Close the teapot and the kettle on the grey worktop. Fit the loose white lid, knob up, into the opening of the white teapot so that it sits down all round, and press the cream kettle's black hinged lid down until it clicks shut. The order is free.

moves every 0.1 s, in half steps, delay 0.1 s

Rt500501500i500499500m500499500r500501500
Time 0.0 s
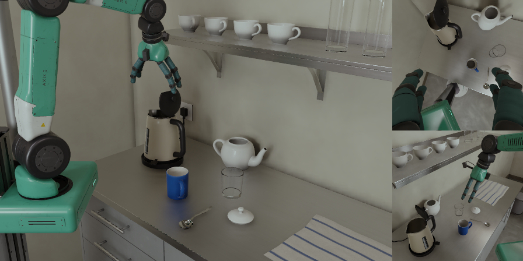C521 R468578569501595532591512461126t518426647i518574647m482574647r482426647e410510500

R508510497500504498500t500512500i500488500m500488500r500512500
R519528492497510494500
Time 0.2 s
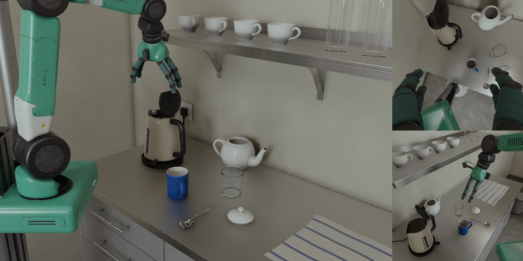C521 R468578569501595532591512461126t518427647i518573647m482573647r482427647e410510500

R534552484497520490500t500511499i500489499m500489499r500511499
R550572478494528485500t500507499i500490499m500490499r500510499
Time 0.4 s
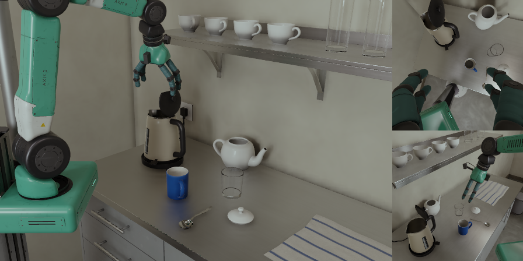C521 R470582568505595531590510457109t518437647i518563647m482563647r482437647e410510500

R559588473496534482500t500506500i500489500m500489500r500511500
R563592471496534484500t500505500i500488500m500488500r500512500
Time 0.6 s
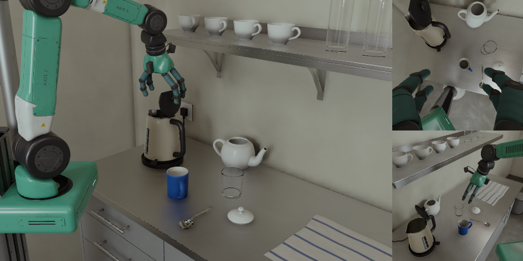C521 R476589565513595529585504448100t518441646i518557646m482557646r482443646e411510501

R565594469498534486500t500506500i500488500m500488500r500512500
R565594471498534486500t500507500i500488500m500488500r500512500
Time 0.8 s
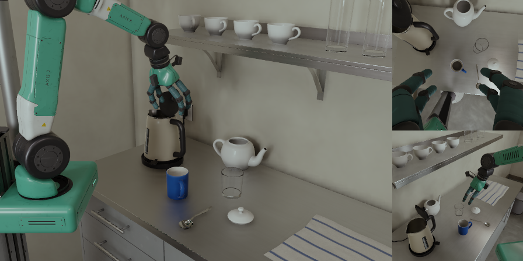C521 R482599562521594526579500438089t518445647i518550647m482550647r482450647e413510502

R565594471503532488500t500508500i500488500m500488500r500512500
R567596468505530489500t500509500i500488500m500488500r500512500
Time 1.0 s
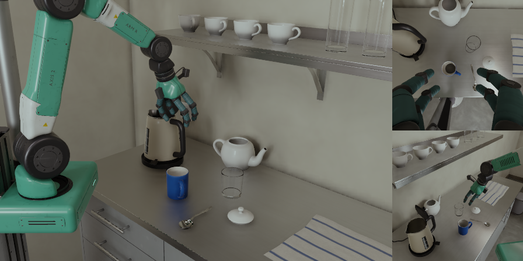C521 R489608559528593523571497430078t518449646i518543647m482543647r482457647e418511505

R569594466509528491500t500509500i500488500m500488500r500512500
R571592466509526491500t500509500i500488500m500488500r500512500
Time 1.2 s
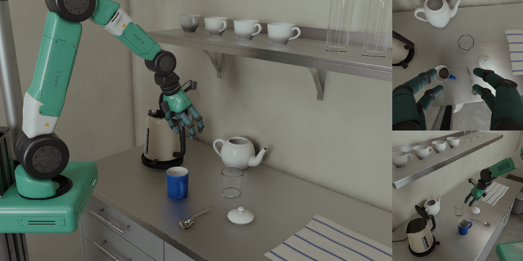C521 R496617556533592522564496423066t518455646i518536647m482536647r482464647e424513508

R573590466509526491500t500511500i500490500m500490500r500510500
R574588463509524491500t500512500i500495500m500495500r500505500
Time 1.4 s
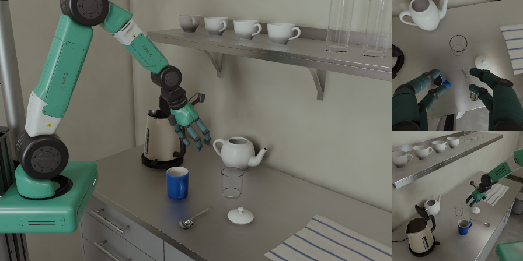C521 R503626553537590522557497418053t518460647i518529647m482529647r482471647e431516511

R576584463509522489500t500512500i500497500m500497500r500503500
R580582459509522489500t500501500i500497500m500497500r500503500
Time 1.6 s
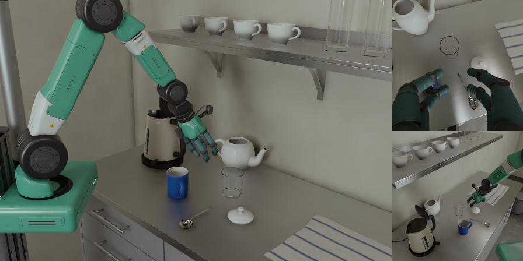C521 R510635550541588522549498413042t518468647i518526647m482526647r482474647e439520513

R582580459509520487500t500509497i500483495m500483495r500517495
R584578458509518487500t500504500i500499500m500499500r500501500
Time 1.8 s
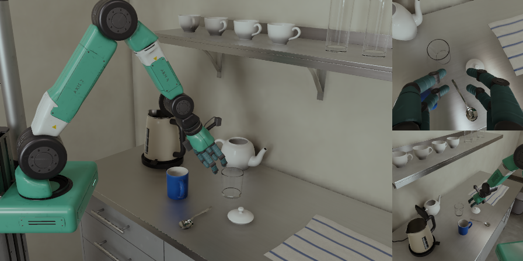C521 R518643546546586521543499410038t518470647i518524647m482524647r482476647e448525515

R584574460507516487500t500512498i500487496m500487496r500513496
R580566461505516487500t500500501i500508502m500508502r500492502
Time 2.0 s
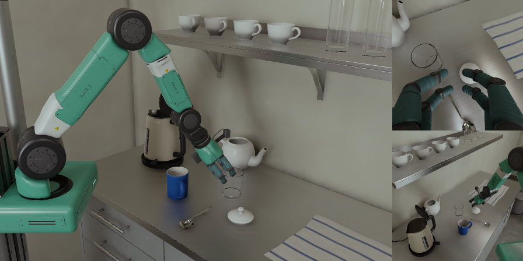C521 R527650542551583521538500407026t518476645i518518645m482518645r482482645e457531515

R567554468503512488500t500499501
R551540474503510490500
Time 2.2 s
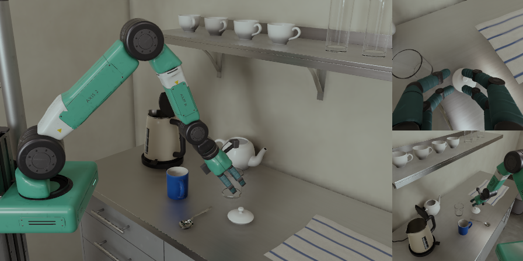C521 R534657538555581519533500405023t518478645i518518645m482518645r482482645e465537515

R531524486
R513510492
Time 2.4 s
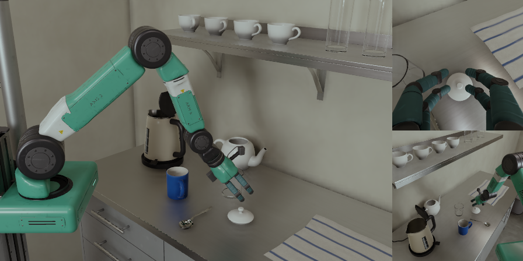C521 R539660536558579518530500405031t518476646i518523646m482523646r482477646e470542515

hold
hold
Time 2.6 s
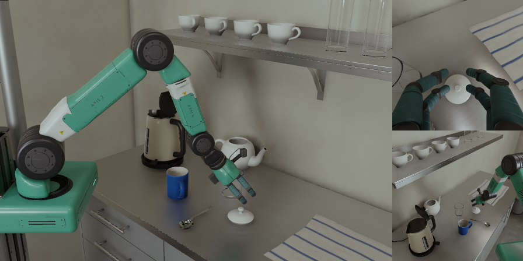C521 R540661536558579518530500405032t518476647i518524646m482524646r482476646e471543514

hold
R500514502t500501500i500499500m500499500r500501500
R502530502t500504499i500494499m500494499r500506499
